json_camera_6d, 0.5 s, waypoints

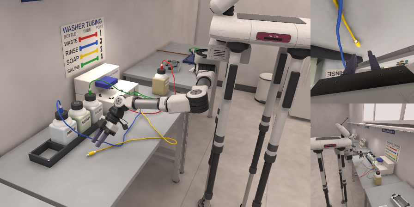R -280 184 1279, -56 83 -3, 60 38 -71, 34. Base. Camera 823, 4 -89 -45
{"arm": {"position": [-0.280, 0.184, 1.279], "rotation": [0.576, 0.412, 0.706, 0.596, 0.380, -0.707], "gripper": 0.034}, "base": [0.000, 0.000, 0.000]}

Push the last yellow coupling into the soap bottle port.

{"arm": {"position": [-0.304, 0.231, 1.303], "rotation": [0.539, 0.395, 0.744, 0.648, 0.370, -0.666], "gripper": 0.034}, "base": [0.000, 0.000, 0.000]}
